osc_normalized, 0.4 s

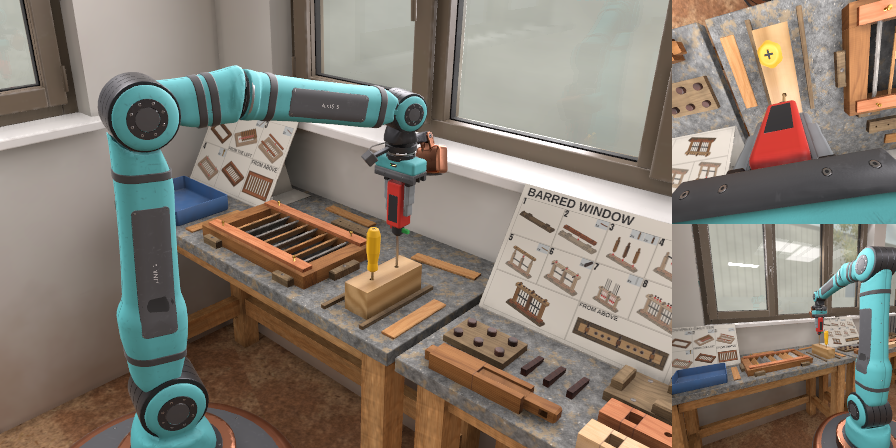R 416 -437 223, 0 0 -100, 56 83 0, 42. Camera -942 -546 797, 90 17 -41, 18 -98 -1

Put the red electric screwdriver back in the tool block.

[-0.001, -0.002, -0.278, 0.000, 0.000, 0.000, 0.42]
